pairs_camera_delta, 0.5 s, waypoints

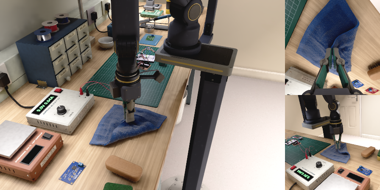R -40 63 721, -1 79 61, 40 56 -73, 3. Camera 519, 0 -80 -59

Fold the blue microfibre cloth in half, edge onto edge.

position x=+2 y=-5 z=-11 rotation rx=+0.5 ry=-0.1 rz=+0.0 grip=-3
